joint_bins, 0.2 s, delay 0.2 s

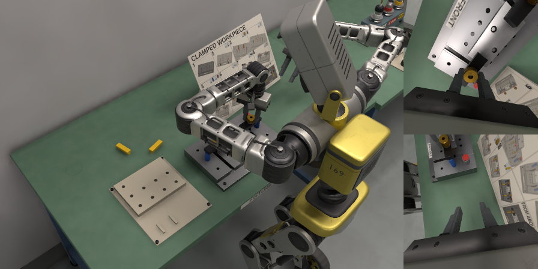R joints 103 84 -98 120 -63 75 -52, 351 -259 150, 4 50 -86, 100 -8 0, 41. L joints 90 13 -86 111 91 -94 -154, 324 -18 110, 0 0 -100, 95 31 0, 31. Torso joints 408. Base. Camera -303 875 1185, 48 -48 -74, -71 -71 1

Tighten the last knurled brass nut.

128 128 128 128 128 128 128 95 128 128 128 128 128 128 128 106 128 128 128 128
